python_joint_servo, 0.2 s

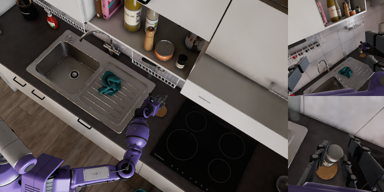R joints 60 61 -49 75 -143 41 35, 799 -377 164, 82 -10 -56, 3 -98 21, 38. L joints 6 78 86 135 -66 71 20, 275 269 654, 84 -54 -7, -55 -83 -9, 128. Torso joints 537. Camera 117 -558 1650, 39 17 -91, 55 -83 8
right.servo_j([1.047, 1.064, -0.854, 1.307, -2.497, 0.709, 0.605])
right.gripper.move(0.038)
left.servo_j([0.104, 1.365, 1.494, 2.357, -1.150, 1.235, 0.354])
left.gripper.move(0.128)
torso.move(0.537)

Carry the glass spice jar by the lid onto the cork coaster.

right.servo_j([1.037, 1.062, -0.853, 1.299, -2.503, 0.696, 0.605])
right.gripper.move(0.029)
